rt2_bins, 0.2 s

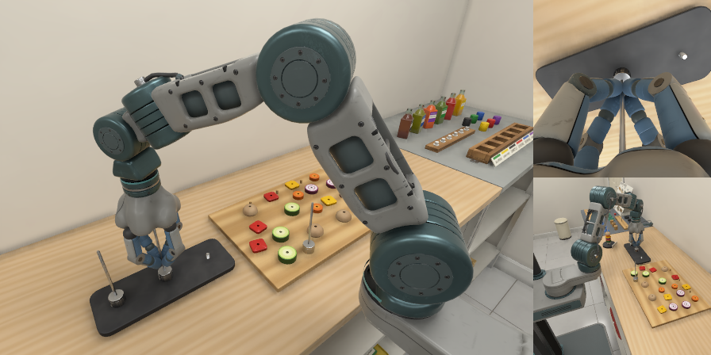R 579 242 79, 0 0 -100, -92 -39 0, 8, tips 0 -12 158, 13 0 158, 0 14 157, -13 0 158. Base. Camera 115 343 516, 67 -53 -52, -62 -78 -1

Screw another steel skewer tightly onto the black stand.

0 128 128 128 128 128 128 255 128 131 128 126 128 128 128 126 128 131 128 128 128 128 128
